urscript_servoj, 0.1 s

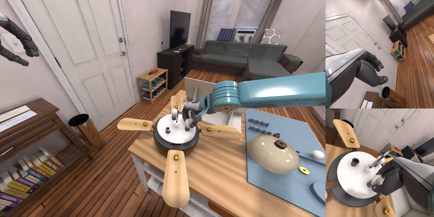R joints 122 40 -117 117 66 -51 65, 517 -120 187, 0 0 -100, 92 38 0, 27, tips 14 26 124, 22 69 125, 4 68 125. L joints 141 75 -89 109 80 -79 37, 507 388 467, 34 1 -94, -94 -5 -34, 26, tips 15 -26 124, 21 -68 125, 5 -68 125. Torso joints 261. Base. Head 0 39. Camera 173 -1 546, 78 0 -63, 0 -100 0
servoj([2.1354, 0.7033, -2.0407, 2.0351, 1.1520, -0.8929, 1.1389]) # right
rq_move(183) # right
set_thumb([0.014, 0.026, 0.124]) # right
set_index([0.022, 0.069, 0.125]) # right
set_middle([0.004, 0.068, 0.125]) # right
servoj([2.4599, 1.3160, -1.5594, 1.8992, 1.3886, -1.3757, 0.6381]) # left
rq_move(185) # left
set_thumb([0.015, -0.026, 0.124]) # left
set_index([0.021, -0.068, 0.125]) # left
set_middle([0.005, -0.068, 0.125]) # left
set_torso([0.261])
set_base([0.000, 0.000, 0.0000])
set_head([0.0005, 0.6805])

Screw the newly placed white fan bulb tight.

servoj([2.1377, 0.5708, -2.0151, 2.0467, 1.0964, -1.2129, 1.6692]) # right
rq_move(224) # right
set_thumb([0.018, 0.045, 0.119]) # right
set_index([0.021, 0.056, 0.122]) # right
set_middle([0.004, 0.062, 0.123]) # right
servoj([2.4613, 1.3154, -1.5584, 1.8974, 1.3899, -1.3777, 0.6369]) # left
set_middle([0.005, -0.067, 0.125]) # left
set_torso([0.259])
set_base([0.000, 0.000, 0.0003])
set_head([-0.0010, 0.6822])
